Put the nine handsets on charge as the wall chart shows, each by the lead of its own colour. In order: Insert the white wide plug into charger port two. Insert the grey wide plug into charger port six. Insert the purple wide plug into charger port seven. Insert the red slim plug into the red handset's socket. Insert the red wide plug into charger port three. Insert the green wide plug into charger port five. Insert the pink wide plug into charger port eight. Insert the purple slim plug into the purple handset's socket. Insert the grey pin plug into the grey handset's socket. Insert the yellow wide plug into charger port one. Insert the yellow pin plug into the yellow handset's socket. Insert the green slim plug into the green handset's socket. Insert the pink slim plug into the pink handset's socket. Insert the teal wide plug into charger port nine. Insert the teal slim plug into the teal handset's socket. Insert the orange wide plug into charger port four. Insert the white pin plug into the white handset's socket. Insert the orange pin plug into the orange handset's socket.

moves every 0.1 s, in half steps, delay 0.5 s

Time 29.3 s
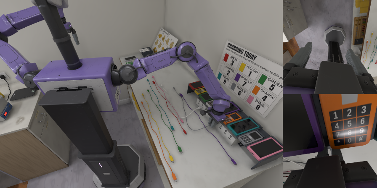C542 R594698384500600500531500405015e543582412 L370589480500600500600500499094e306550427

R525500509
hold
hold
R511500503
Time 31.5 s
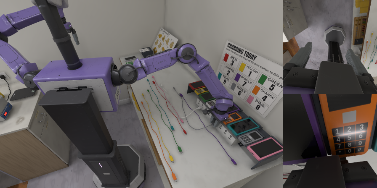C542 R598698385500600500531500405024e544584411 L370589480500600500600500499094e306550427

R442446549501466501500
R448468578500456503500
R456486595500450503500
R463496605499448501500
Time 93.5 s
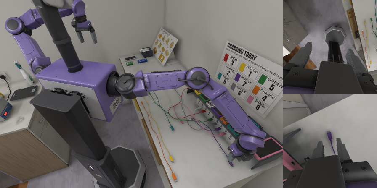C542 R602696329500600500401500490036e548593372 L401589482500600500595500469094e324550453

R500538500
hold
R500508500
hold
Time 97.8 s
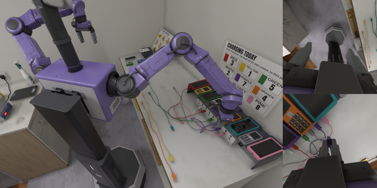C542 R592675369500600500484500401011e535569402 L401589482500600500595500469094e324550453

R506534562500468500500e500524523
R511540545e507532516
R514536528503490500500e511530506
R510524513e510520501
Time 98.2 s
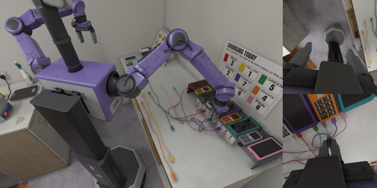C542 R590675382500600500513500401011e531567407 L401589482500600500595500469094e324550453

Re506510500
R500504500500500500500
hold
hold
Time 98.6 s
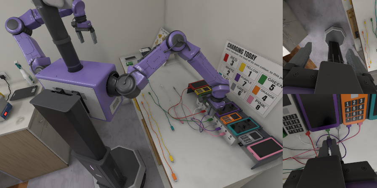C542 R590680392500600499530499405011e530570411 L401589483500600500595500469094e324550453

hold
R507498501
R511498503
R516498504
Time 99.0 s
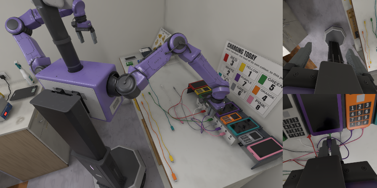C542 R591683393500600500531500405011e531572411 L401589482500600500595500469094e324550453

R514498506
R514500506
R514500506
R520500506
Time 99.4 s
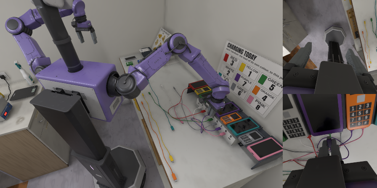C542 R592682393500600500531500405011e531572411 L401589482500600500595500469094e324550453

R524500507
R525500509
R521502507
R508502503
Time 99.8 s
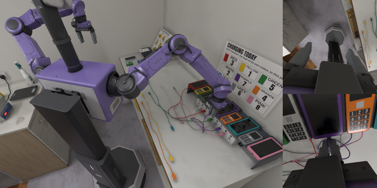C542 R594682394500600500531500405011e532574411 L401589482500600500595500469094e324550453

R501502501
R500502500
hold
hold
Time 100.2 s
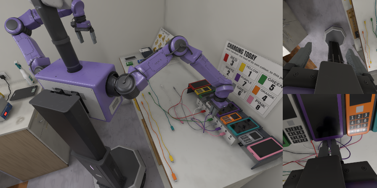C542 R596682394498600500531500405011e533575410 L401589482500600500595500469094e324550453

hold
R500500500500500500510
R500500500500500500509
hold
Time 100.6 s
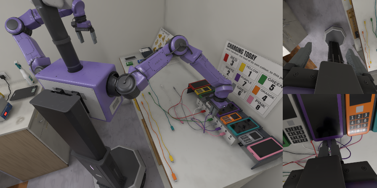C542 R596682394500600500531500405011e533575411 L401589482500600500595500469094e324550453

hold
hold
hold
R492482497
R479466496
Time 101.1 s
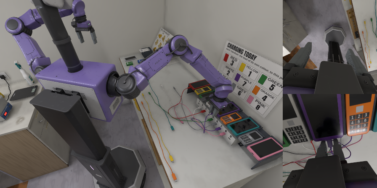C542 R596682394500600500531500405020e532574411 L401589482500600500595500469094e324550453

R458456497500496500500
R439458504500490500516
R432470537500478500500
R435484576500466500500
R442494609499456501500e443482548
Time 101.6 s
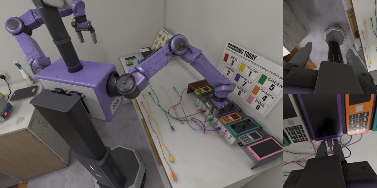C542 R595681394500600500531500405020e532574411 L401589482500600500595500469094e324550453

R449500624499452501500e443492551
R453500631499452501500e446500551
R455500633500452500500e449502545
R455498633500452500500e450506541
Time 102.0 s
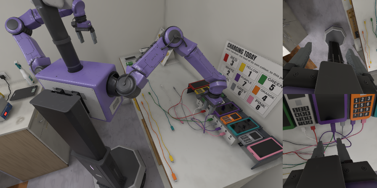C542 R586675397501600501538500407036e526565413 L401589482500600500595500469094e324550453

R453500631501452501500e453510538
R453500631501452501500
R455500633501452501500
R456500631500452500500
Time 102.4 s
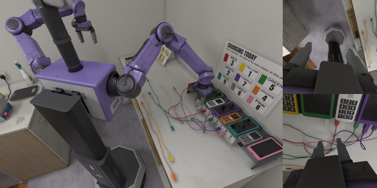C542 R577674417500600500561499421036e516563421 L401589483500600500595500469094e324550453

R456500631500452500500
R453500631500452500500e467530532
R455500633501452501500e473538532
R456506631501452501500
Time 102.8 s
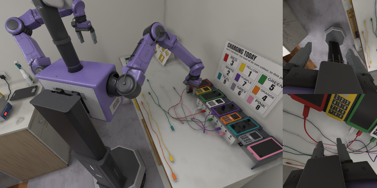C542 R570674440500600500581500441036e508564428 L401589482500600500595500469094e324550453

R457516627501452501500
R463542610501452499500
R469568588501452499500
R480590557501454499500
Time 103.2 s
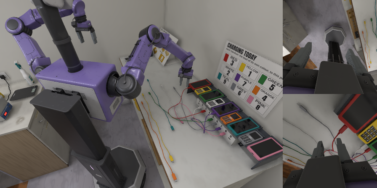C542 R562674462500600499594500466036e503568433 L401589482500600500595500469094e324550453

R491594528503454500500
R499580510503460500500
R501560499503466500500
R501534499
